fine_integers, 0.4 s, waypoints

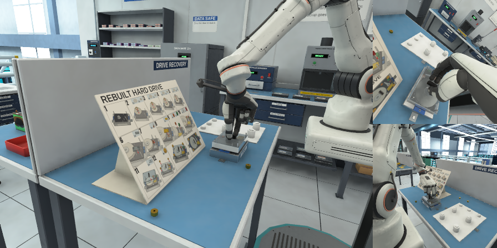R 445 244 73, 1 -5 -100, 3 -100 5, 19, tips 21 46 176, 34 86 178, 9 87 178, -14 61 79, -32 60 72. Base. Camera 218 1053 369, 45 -84 -31, -88 -48 4
44539,24393,7334,30953,407,92,1941,2131,4569,17562,3365,8590,17773,933,8691,17806,-1442,6123,7940,-3200,5962,7196,0,0,0

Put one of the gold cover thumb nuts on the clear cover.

43931,24675,9515,30945,408,88,1987,2123,4576,17693,3365,8691,17773,930,8700,17803,-1464,5922,8444,-3183,5857,7696,-1,-1,0
